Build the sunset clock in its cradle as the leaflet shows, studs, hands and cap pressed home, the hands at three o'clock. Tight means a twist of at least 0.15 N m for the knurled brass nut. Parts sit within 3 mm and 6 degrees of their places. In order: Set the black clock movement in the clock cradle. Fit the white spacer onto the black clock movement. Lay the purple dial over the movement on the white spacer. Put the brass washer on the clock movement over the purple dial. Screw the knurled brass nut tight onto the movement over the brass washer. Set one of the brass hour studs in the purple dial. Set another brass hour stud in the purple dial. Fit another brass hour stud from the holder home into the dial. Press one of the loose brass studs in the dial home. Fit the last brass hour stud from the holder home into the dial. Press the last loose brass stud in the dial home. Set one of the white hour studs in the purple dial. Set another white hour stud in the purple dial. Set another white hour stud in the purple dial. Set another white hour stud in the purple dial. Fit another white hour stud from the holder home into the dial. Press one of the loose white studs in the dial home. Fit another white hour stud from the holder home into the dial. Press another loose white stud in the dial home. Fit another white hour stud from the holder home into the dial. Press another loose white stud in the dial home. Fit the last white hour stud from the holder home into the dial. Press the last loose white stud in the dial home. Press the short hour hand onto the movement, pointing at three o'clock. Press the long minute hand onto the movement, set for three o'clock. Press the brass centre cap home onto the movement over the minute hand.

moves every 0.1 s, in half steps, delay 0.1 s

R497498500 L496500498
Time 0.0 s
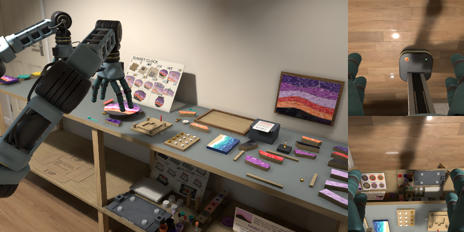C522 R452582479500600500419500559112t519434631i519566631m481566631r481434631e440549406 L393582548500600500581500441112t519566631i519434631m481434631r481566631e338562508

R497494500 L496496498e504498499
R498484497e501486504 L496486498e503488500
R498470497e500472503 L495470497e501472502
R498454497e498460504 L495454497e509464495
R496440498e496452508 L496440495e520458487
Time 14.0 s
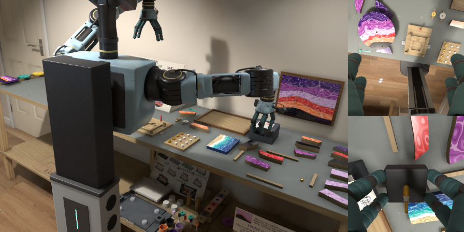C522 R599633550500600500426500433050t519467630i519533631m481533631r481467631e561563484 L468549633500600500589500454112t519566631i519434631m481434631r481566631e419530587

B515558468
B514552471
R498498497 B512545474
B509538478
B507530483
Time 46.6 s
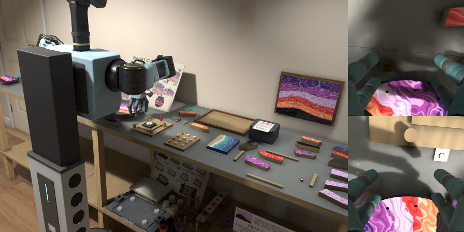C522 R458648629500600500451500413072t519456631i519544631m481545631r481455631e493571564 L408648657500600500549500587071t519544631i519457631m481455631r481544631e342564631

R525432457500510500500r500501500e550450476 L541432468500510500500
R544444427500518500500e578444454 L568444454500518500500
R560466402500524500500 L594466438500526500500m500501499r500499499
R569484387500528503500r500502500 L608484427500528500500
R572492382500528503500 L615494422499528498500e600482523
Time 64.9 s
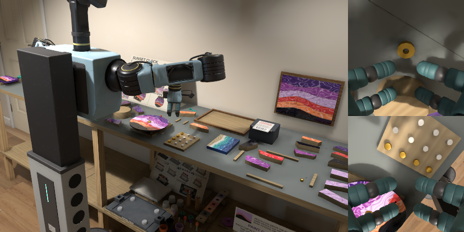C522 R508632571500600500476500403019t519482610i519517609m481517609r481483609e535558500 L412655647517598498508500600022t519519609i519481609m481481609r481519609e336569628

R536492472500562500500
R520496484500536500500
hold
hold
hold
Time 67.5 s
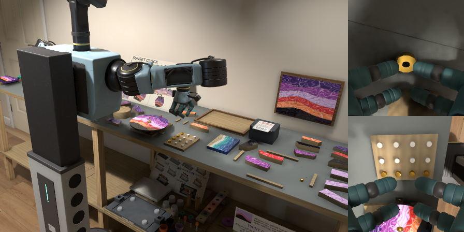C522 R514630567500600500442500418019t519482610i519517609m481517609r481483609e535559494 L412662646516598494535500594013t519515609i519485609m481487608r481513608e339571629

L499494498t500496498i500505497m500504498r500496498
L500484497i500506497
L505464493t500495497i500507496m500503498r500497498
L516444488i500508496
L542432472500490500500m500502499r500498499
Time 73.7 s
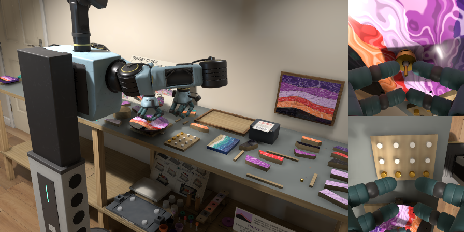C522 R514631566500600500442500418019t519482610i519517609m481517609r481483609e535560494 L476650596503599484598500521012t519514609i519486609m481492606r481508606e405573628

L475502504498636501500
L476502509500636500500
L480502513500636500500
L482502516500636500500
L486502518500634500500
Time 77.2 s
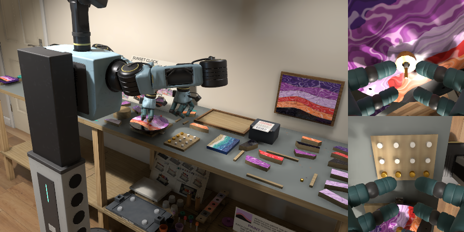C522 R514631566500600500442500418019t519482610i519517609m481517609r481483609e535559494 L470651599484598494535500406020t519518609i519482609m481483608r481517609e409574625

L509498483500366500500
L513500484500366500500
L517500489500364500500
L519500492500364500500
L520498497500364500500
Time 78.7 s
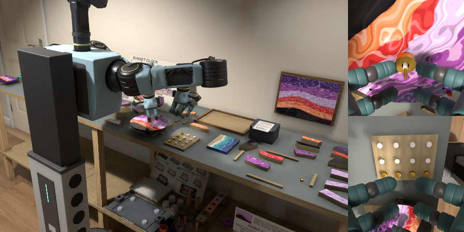C522 R514631566500600500442500418019t519482610i519517609m481517609r481483609e535559494 L479651603516599506466500594020t519518609i519482609m481482609r481517609e405570628

L491498512502410499500e512494493
L492498506502444499500
hold
hold
hold
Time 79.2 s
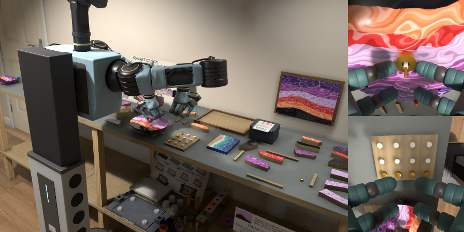C522 R514631566500600500442500418019t519482610i519517609m481517609r481483609e535559494 L478651605512598513431500572020t519518609i519482609m481482609r481517609e406569627

hold
hold
hold
L496500501
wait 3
Lt500495500i500505500m500505500r500496501
hold
Lt500495500i500499500m500505500r500495500
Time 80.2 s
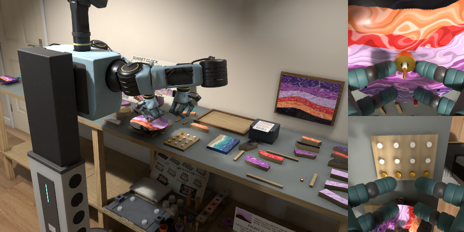C522 R514631566500600500442500418019t519482610i519517609m481517609r481483609e535559494 L478651605512598512431500572016t519516609i519483609m481484609r481516609e406569627

Lt500499499i500501499m500501499r500499499
Lt500497498i500505498m500503498r500497498
Lt500496498i500508497m500505497r500495497
L496500498500504500500t500496498i500508497m500505497r500495497
L499500496500526500500i500508496
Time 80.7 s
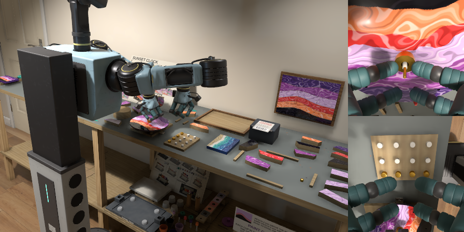C522 R514631566500600500442500418019t519482610i519517609m481517609r481483609e535559494 L478651605512598512431500572013t519514609i519484609m481490607r481511607e406569627

L502500493500552500500t500495497m500503499r500497499
L503500488500586500500i500508495
L504500482499612498500
L501500479499626498500
L497500477499632498500
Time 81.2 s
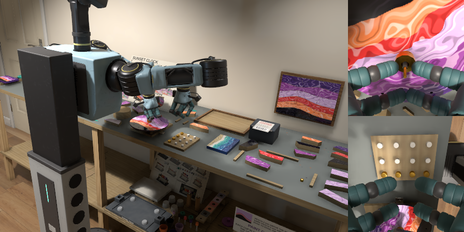C522 R514631566500600500442500418019t519482610i519517609m481517609r481483609e535559494 L479651602517599503480500598013t519514609i519484609m481493606r481507606e404570629

L493500478500634500500
L488500479502634499500
L485500481500632500500
L482500484499632498500
L479500486499634498500e511508494
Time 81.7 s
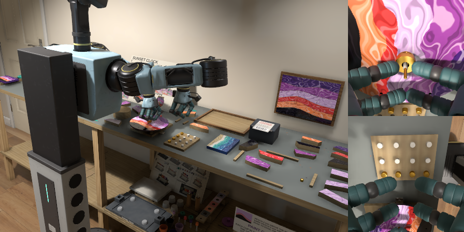C522 R514631566500600500442500418019t519482610i519517609m481517609r481483609e535559494 L478651597511599488573500569012t519514609i519485609m481493606r481507606e403573629

L475500491499634498500
L473500495500634500500
L473500498500632500500
L474502503500632500500
L475502507500632500500
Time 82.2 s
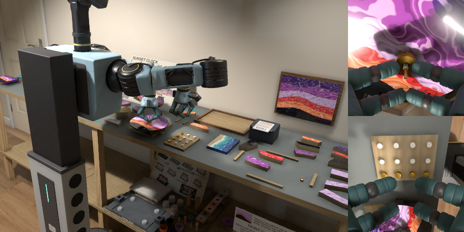C522 R514631566500600500442500418019t519482610i519517609m481517609r481483609e535559494 L473651596495599483596500473012t519514609i519485609m481493606r481507606e406574627

L477502513500634500500
L480502516500634500500
L484502518500634500500
L488502520500632500500
L492500522501632502500
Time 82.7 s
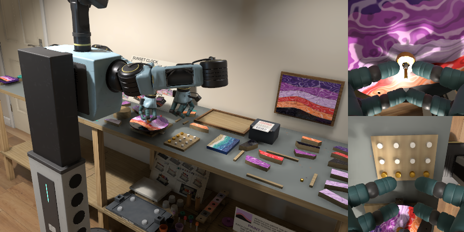C522 R514631566500600500442500418019t519482610i519517609m481517609r481483609e535559494 L470651599484599495527499404012t519514609i519485609m481493606r481507606e409574625

L496500524501632502500
L500500523503634500500e509486495
Re499494506 L505502522502634499500e503482500
L509502518502634499500
L512502516500632500500
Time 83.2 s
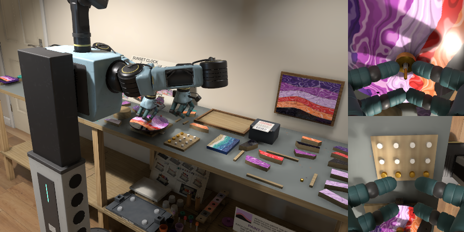C522 R514630566500600500442500418019t519482610i519517609m481517609r481483609e534559495 L471651604487599512432500427012t519514609i519485609m481493606r481507606e410570625

L514500512500632500500
L517500509502630499500
L515500506502614499500
L512500503502590499500
L506500501502554499500
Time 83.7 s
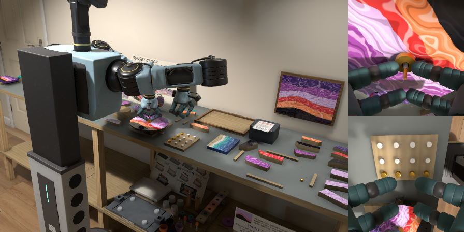C522 R514631566500600500442500418019t519482610i519517609m481517609r481483609e534559495 L475651606502599517401500513012t519513609i519485609m481493606r481507606e408569626

L501500502502526499500
hold
hold
hold
L497500502500490500500i500506498
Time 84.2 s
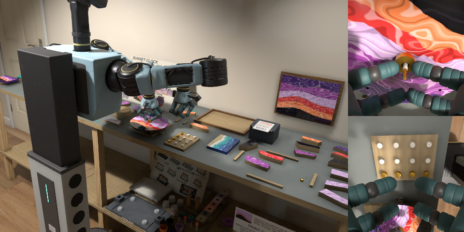C522 R514631566500600500442500418019t519482610i519517609m481517609r481483609e534559495 L476651606505599516405500531012t519513609i519485609m481493606r481507606e408568626

L492500503500474500500t500499499i500502499
L487500503500436500500t500501500i500499500m500499500r500501500
L481500502500400500500t500504500i500497500m500497500r500503500
L476500499502374499500t500505500i500495500m500495500r500505500
L477500493502366499500
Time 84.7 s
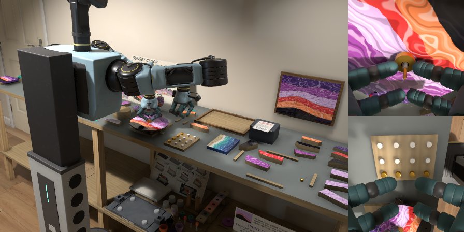C522 R514631567500600500442500418019t519482610i519517609m481517609r481483609e534559495 L473651606496599516402500478018t519516609i519483608m481491606r481510606e409570625

L479500489500364500500
L480500485500364500500i500499500m500495501r500504501
L484500482500366500500i500502500m500495502r500505502e503512498
L488498479500366500500m500495502e502508499
L493498478500364500500m500497502r500503502
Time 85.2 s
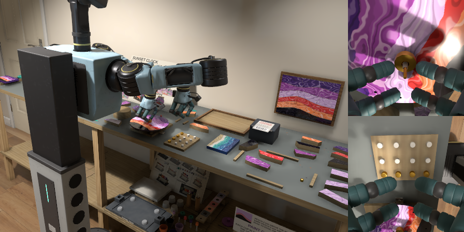C522 R514631567500600500442500418019t519482610i519517609m481517609r481483609e534559494 L469651602484599505470500405021t519518609i519481609m481484607r481516607e410572625

L497498477500364500500r500502501
L501500479500364500500m500499501
L507500479500364500500r500501501
L511498481500364500500
L513498484500366500500
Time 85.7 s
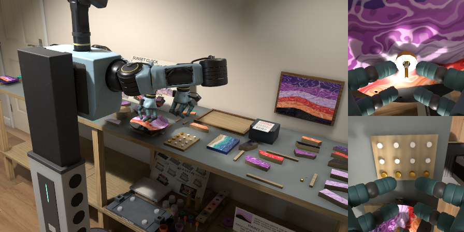C522 R514631567500600500442500418019t519482610i519517609m481517609r481483609e534559494 L471651597487599488568500427020t519518609i519482609m481483609r481518609e407575626

L515498490500366500500m500499500
L518500494500364500500e485496510
L520500497499364498500e485490510
L518498501499364498500
L518498506499364498500
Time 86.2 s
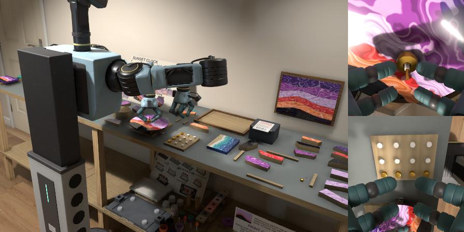C522 R514631566500600500442500418019t519482610i519517609m481517609r481483609e534559494 L475651596504599483598500522020t519518609i519482609m481482609r481518609e404574628

L516498510500364500500
L514498514500364500500
L510500515500366500500
L508498519499364498500
L503498520499364498500
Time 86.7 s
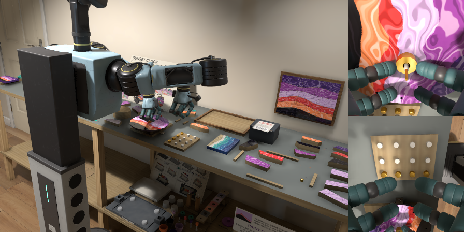C522 R514631566500600500442500418019t519482610i519517609m481517609r481483609e534559494 L479651599516599495530500595020t519518609i519482609m481482609r481518609e403571629

L497500522500364500500
L493500521500368500500e512492493
L491500517500386500500e512494493
L490498513500410500500e511494494
L492498506500444500500
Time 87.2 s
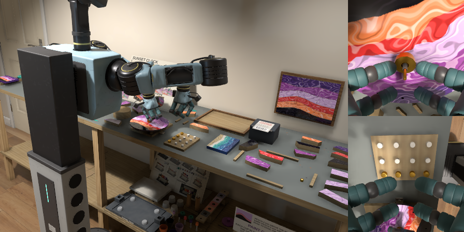C522 R514631566500600500442500418019t519482610i519517609m481517609r481483609e534558495 L478651604514599510442500581020t519518609i519482609m481482609r481518609e405569628

hold
hold
hold
hold
Lt500495500i500505500m500505500r500495500
hold
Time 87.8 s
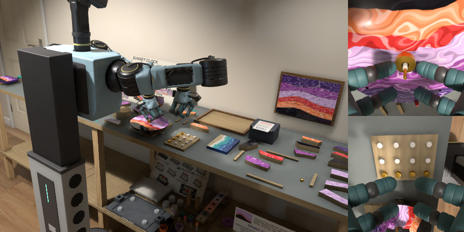C522 R514631566500600500442500418019t519482610i519517609m481517609r481483609e534559494 L478651605513599512433500574018t519517609i519483609m481483609r481517609e406569627

Lt500495500m500505500r500495500
Lt500499500i500501500m500501500r500499500
Lt500498499i500503498m500502498r500497498
Lt500497498i500506497m500504497r500496497
L499500498502514499500t500496497i500507496m500505496r500495496
L501500494502538499500i500508496m500505497r500495497
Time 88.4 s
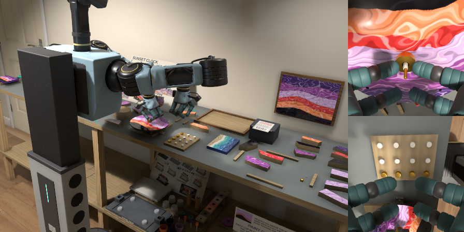C522 R514631566500600500442500418019t519482610i519517609m481517609r481483609e534559494 L478651604513599511434500575013t519514609i519485609m481489606r481510607e406569627

L503500490500572500500t500495497m500503499
L503500485500604500500
L501502479500628500500r500499500
L499500476499640498500
L494500477499644498500
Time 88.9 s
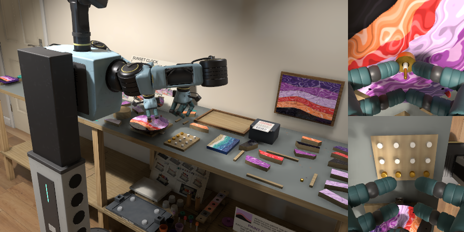C522 R514631566500600500442500418019t519482610i519517609m481517609r481483609e534559494 L479651601517599499506500600013t519514609i519485609m481492605r481507605e403570629

L488500479499644498500
L484502480502644499500
L479502483502644499500
L476502486500644500500
L475502491500642500500
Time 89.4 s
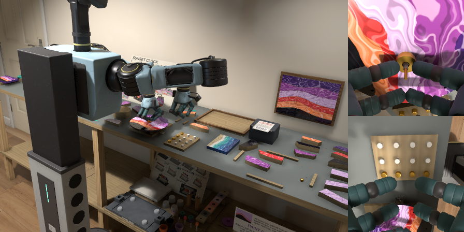C522 R514631566500600500442500418019t519482610i519517609m481517609r481483609e534559494 L476651596506599485592500539012t519514609i519486609m481492605r481507606e403574629

L473500495497642500500
L473500501497644500500
L472502507500644500500e523498487
L476502511500644500500
L478502515500644500500
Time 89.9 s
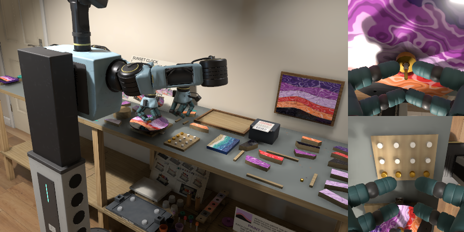C522 R514631566500600500442500418019t519482610i519517609m481517609r481483609e534559494 L471651597489599487576500435012t519514609i519486609m481492605r481507606e407574626

L482502519500644500500
L486502521500642500500
L490502523501642502500
L496502524501644502500
L500502523501644502500
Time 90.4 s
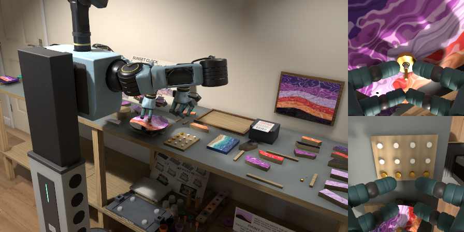C522 R514631566500600500442500418019t519482610i519517609m481517609r481483609e534559495 L470651602483599504477500403012t519514609i519486609m481492605r481507606e410573625

L506502521500644500500
L510502520500644500500
L514502514502644499500
L516500510503644500500
L516500508503630500500
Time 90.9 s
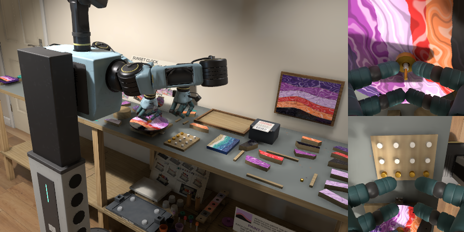C522 R514631566500600500442500418019t519482610i519517609m481517609r481483609e534559495 L473651606496599516403500477012t519514609i519485609m481492605r481507606e409570625

L514500504502608499500
L508500501502574499500
L503502500500540500500
hold
hold
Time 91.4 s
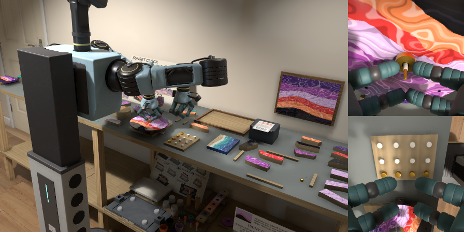C522 R514631566500600500442500418019t519482610i519517609m481517609r481483609e534559495 L476651606505599516405500530012t519514609i519485609m481492605r481507606e408569626

hold
L495500504502490499500t500497498i500506497
L492500503502474499500t500499499i500502499e508498497
L485500504502436499500t500501500i500499500m500499500r500501500e511498494
L480502503500396500500t500504500i500496500m500497500r500503500
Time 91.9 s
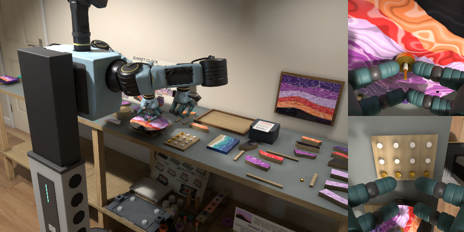C522 R514631566500600500442500418019t519482610i519517609m481517609r481483609e534559495 L475651606503599517401500515013t519514609i519485609m481492606r481507606e408569626

L476502499500370500500t500505500i500495500m500495500r500505500
L477500493500362500500t500503500
L479498489501362502500
L482498484501362502500i500500501m500496501r500505501
L484500480500360500500i500501500m500496502r500505502
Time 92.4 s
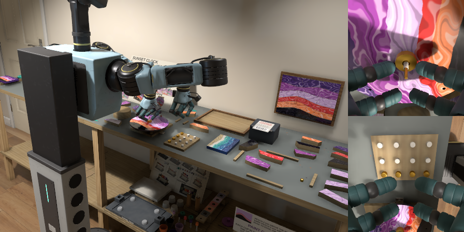C522 R514631567500600500442500418019t519482610i519517609m481517609r481483609e534559495 L470651604486598511436500423021t519518609i519480609m481487606r481512606e410572624

L488498479500360500500m500496502r500505502
L493498478500360500500i500501500m500497502r500503502
L497500477500362500500m500498502r500502502
L503500478500362500500e494506505
L507500479500360500500r500501501
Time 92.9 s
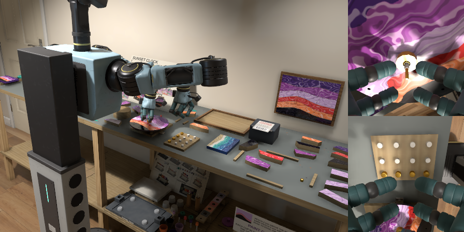C522 R514631567500600500442500418019t519482610i519517609m481517609r481483609e534559494 L469651599484598493538500407020t519518609i519482609m481483609r481517609e408574625

L512498483500360500500
L516498485500360500500
L518500491500360500500
L518500494500362500500
L520498500500360500500
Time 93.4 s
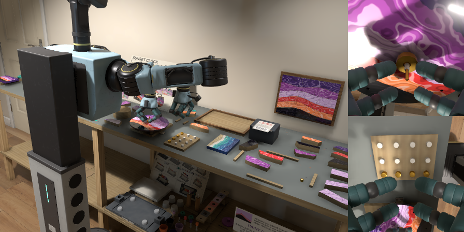C522 R514631566500600500442500418019t519482610i519517609m481517609r481483609e534559494 L474651596498599483599500490020t519518609i519482609m481482609r481518609e405575628

L520498502500364500500
L515498506500382500500
L511498507499410498500
L504498505499446498500
hold
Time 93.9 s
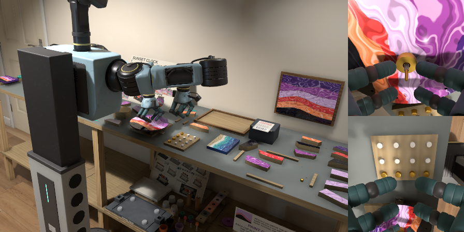C522 R514631566500600500442500418019t519482610i519517609m481517609r481483609e534559494 L478651597511598487576500565020t519518609i519482609m481482609r481518609e403573629

L498500501500492500500
hold
hold
Lt500495500i500505500m500505500r500495500
hold
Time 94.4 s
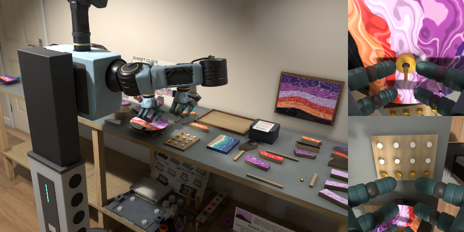C522 R514631566500600500442500418019t519482610i519517609m481517609r481483609e534559494 L478651597512598487573500568018t519517609i519482609m481483609r481517609e403573629

Lt500495500i500505500m500505500r500495500
Lt500501500i500499500m500505500r500495500
Lm500505500r500495500
Lm500505500r500495500
Li500499500m500505500r500495500
